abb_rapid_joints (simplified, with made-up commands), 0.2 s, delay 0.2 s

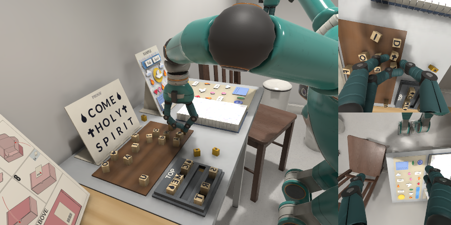R joints 154 90 -77 127 134 -104 -14, 327 -216 1043, 0 0 -100, 0 100 0, 126, tips 0 -75 146, 12 74 147, -12 74 147. L joints 143 86 -114 114 -74 73 -122, 481 278 834, 0 0 -100, -99 -14 0, 7, tips 0 20 146, 12 -19 147, -12 11 130. Torso joints 329. Base. Camera 195 842 1223, 43 -77 -47, -88 -47 -4
T_ROB_R: MoveAbsJ [154.3,90.3,-76.8,126.7,133.6,-104.1,-14.5], v10, fine, tool0;
T_ROB_R: g_MoveTo 126.1;
T_ROB_R: Set_thumb [0.0,-74.9,145.6];
T_ROB_R: Set_index [11.5,73.6,146.7];
T_ROB_R: Set_middle [-11.5,73.6,146.7];
T_ROB_L: MoveAbsJ [142.6,85.8,-114.0,113.8,-74.1,73.1,-122.2], v10, fine, tool0;
T_ROB_L: g_MoveTo 6.8;
T_ROB_L: Set_thumb [0.0,19.5,145.7];
T_ROB_L: Set_index [11.5,-19.4,147.1];
T_ROB_L: Set_middle [-11.5,10.8,129.8];
Set_torso [329.2];
Set_base [0.0,0.0,0.0];

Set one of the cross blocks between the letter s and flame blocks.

T_ROB_L: MoveAbsJ [140.5,85.3,-114.3,114.2,-75.8,70.9,-121.5], v80, fine, tool0;
T_ROB_L: g_MoveTo 6.9;
T_ROB_L: Set_thumb [0.0,19.2,146.0];
T_ROB_L: Set_index [11.5,-19.5,147.1];
T_ROB_L: Set_middle [-11.5,10.9,129.8];
Set_base [-0.1,-0.1,0.0];
